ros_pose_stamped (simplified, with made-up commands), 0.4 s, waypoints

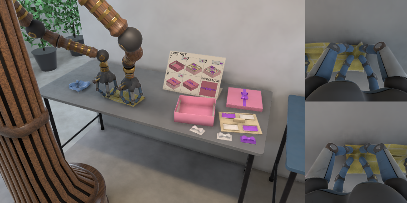R 506 -297 17, 0 0 -100, 77 64 0, 33, tips 0 -26 177, 28 0 177, 0 26 177, -26 0 177. L 524 -92 18, 0 0 -100, -64 77 0, 30, tips 0 26 177, 25 0 177, 0 -24 178, -25 0 178. Base. Camera -677 -1068 858, 76 39 -52, 45 -89 -3
right_pose: {position: {x: 0.5064, y: -0.2966, z: 0.0174}, orientation: {x: -0.423, y: -0.906, z: -0.001, w: 0.000}}
right_gripper: {position: 0.0329}
right_thumb: {thumb_x: 0.0000, thumb_y: -0.0265, thumb_z: 0.1772}
right_index: {index_x: 0.0279, index_y: 0.0000, index_z: 0.1772}
right_middle: {middle_x: 0.0004, middle_y: 0.0260, middle_z: 0.1775}
right_ring: {ring_x: -0.0263, ring_y: 0.0004, ring_z: 0.1772}
left_pose: {position: {x: 0.5244, y: -0.0918, z: 0.0178}, orientation: {x: 0.342, y: -0.940, z: 0.001, w: 0.000}}
left_gripper: {position: 0.0297}
left_thumb: {thumb_x: 0.0000, thumb_y: 0.0257, thumb_z: 0.1772}
left_index: {index_x: 0.0246, index_y: 0.0002, index_z: 0.1770}
left_middle: {middle_x: 0.0003, middle_y: -0.0236, middle_z: 0.1778}
left_ring: {ring_x: -0.0253, ring_y: 0.0001, ring_z: 0.1775}
base: {forward: 0.0000, left: 0.0000, turn_left: 0.000}

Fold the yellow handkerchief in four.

right_pose: {position: {x: 0.5024, y: -0.2996, z: 0.0171}, orientation: {x: -0.422, y: -0.906, z: -0.002, w: 0.002}}
right_gripper: {position: 0.0627}
right_thumb: {thumb_x: 0.0000, thumb_y: -0.0402, thumb_z: 0.1781}
right_index: {index_x: 0.0369, index_y: 0.0002, index_z: 0.1782}
right_middle: {middle_x: -0.0001, middle_y: 0.0400, middle_z: 0.1781}
right_ring: {ring_x: -0.0373, ring_y: 0.0004, ring_z: 0.1779}
left_pose: {position: {x: 0.5213, y: -0.0882, z: 0.0173}, orientation: {x: 0.342, y: -0.940, z: 0.001, w: 0.000}}
left_gripper: {position: 0.0646}
left_thumb: {thumb_x: 0.0000, thumb_y: 0.0427, thumb_z: 0.1788}
left_index: {index_x: 0.0370, index_y: 0.0005, index_z: 0.1789}
left_middle: {middle_x: -0.0003, middle_y: -0.0390, middle_z: 0.1789}
left_ring: {ring_x: -0.0436, ring_y: 0.0001, ring_z: 0.1789}
base: {forward: 0.0002, left: 0.0004, turn_left: 0.000}
